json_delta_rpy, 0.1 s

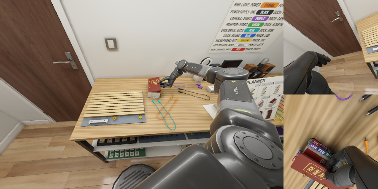R 534 -480 90, 50 79 -36, -22 -28 -93, 1, tips 15 39 125, 24 55 125, 6 55 126, -11 43 56, -22 42 51. L 272 340 477, 0 0 -100, -100 0 0, 96, tips 15 12 123, 21 -106 124, 4 -106 125, -13 -107 122, -28 -104 102. Base. Head -30 44. Camera 76 -42 580, 60 -36 -71, -50 -87 1

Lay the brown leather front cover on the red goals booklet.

{"right": {"grip": 0.03, "thumb": {"thumb_x": 0.0, "thumb_y": -1.0, "thumb_z": 0.2}, "middle": {"middle_x": 0.0, "middle_y": 1.2, "middle_z": 0.2}}, "left": {"position": {"x": 0.0, "y": -0.3, "z": 0.1}}}
